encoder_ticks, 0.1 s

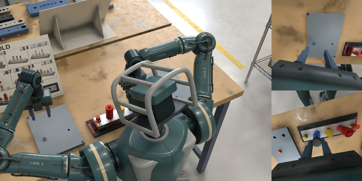R joints 132 31 -101 117 -53 85 81, 324 -77 128, 0 0 -100, 0 100 0, 28. L joints 122 66 -93 110 111 -109 35, 378 314 145, 1 0 -100, -19 -98 0, 50. Torso joints 256. Base. Camera -505 400 1138, 60 -36 -72, -48 -87 3
3544,2397,897,3376,1440,3013,2964,28,3437,2804,984,3296,3316,803,2451,50,256,0,0,2048

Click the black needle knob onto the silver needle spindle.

3543,2398,896,3378,1438,3011,2965,0,3437,2804,984,3296,3316,803,2450,50,256,0,0,2048
